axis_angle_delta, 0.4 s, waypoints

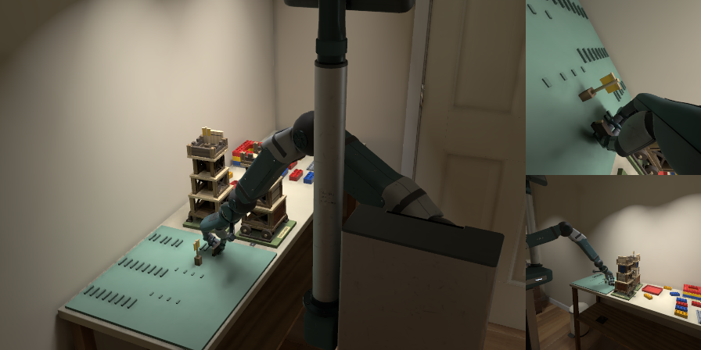R 272 649 37, 30 4 -95, -6 100 2, 5, tips 15 36 124, 21 56 125, 4 56 125. Base. Camera -860 -140 931, 79 44 -44, 47 -88 -3

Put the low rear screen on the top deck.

position: -0.6 -0.2 4.0; rotation: -0.03 0.00 1.00 0.5; gripper: 0.0; thumb: 0.1 1.0 -0.2; index: 0.0 -0.5 -0.1; middle: 0.1 -0.4 -0.2
base: 0.0 0.0 0.0
